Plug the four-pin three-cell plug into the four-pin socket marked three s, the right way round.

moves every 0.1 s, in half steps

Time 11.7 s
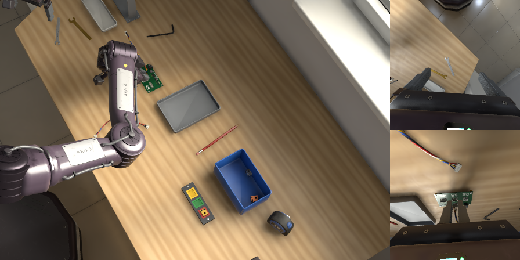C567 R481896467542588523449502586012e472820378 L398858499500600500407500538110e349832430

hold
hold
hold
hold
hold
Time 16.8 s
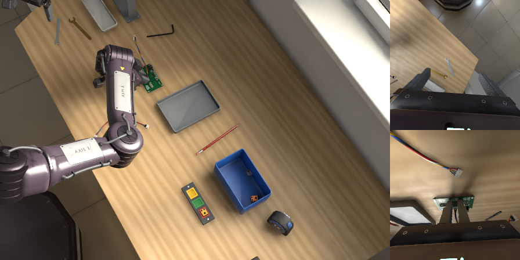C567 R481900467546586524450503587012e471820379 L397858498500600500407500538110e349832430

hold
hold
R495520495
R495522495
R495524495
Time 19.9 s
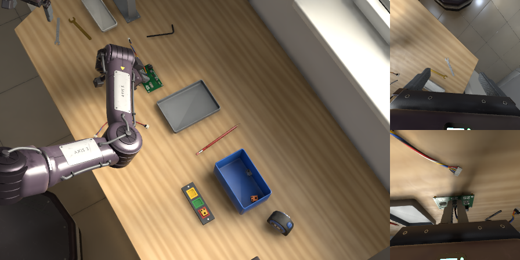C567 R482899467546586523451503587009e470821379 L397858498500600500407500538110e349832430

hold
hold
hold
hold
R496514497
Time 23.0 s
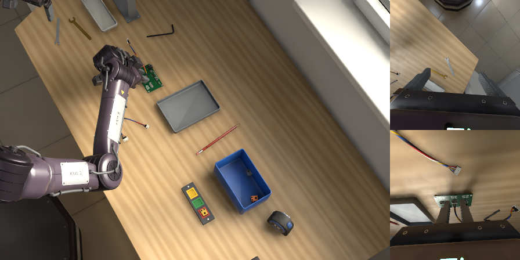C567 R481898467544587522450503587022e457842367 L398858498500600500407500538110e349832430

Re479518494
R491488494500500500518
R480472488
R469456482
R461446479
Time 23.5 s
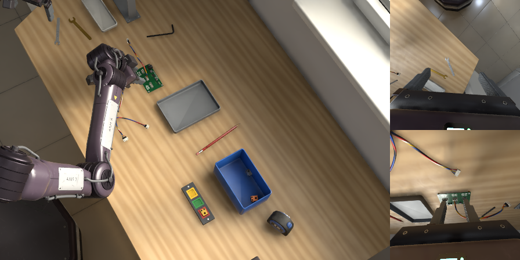C567 R476891464544587522450503587040e452846364 L398858498500600500407500538110e349832430

R457440476
R456438474
R461444477
R469454482
R478470488
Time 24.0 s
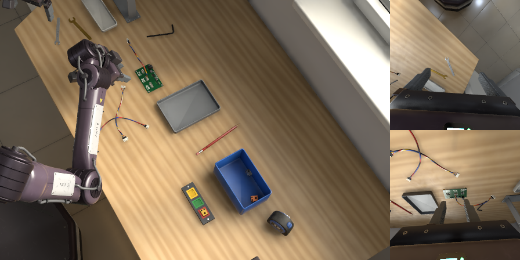C567 R466876459544587523450503587040e444851361 L398858498500600500407500538110e349832430

hold
hold
R498498500
hold
hold
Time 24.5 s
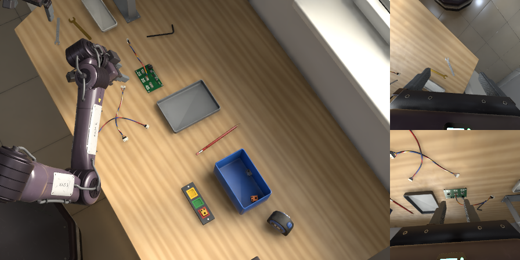C567 R466876458544587522450503587040e443852361 L398858498500600500407500538110e349832430

hold
hold
hold
hold
hold
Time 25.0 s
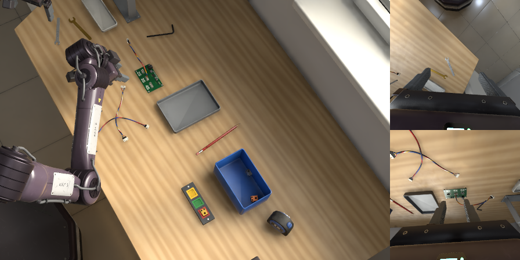C567 R465876458544587522450503587040e443852361 L398858498500600500407500538110e349832430

done
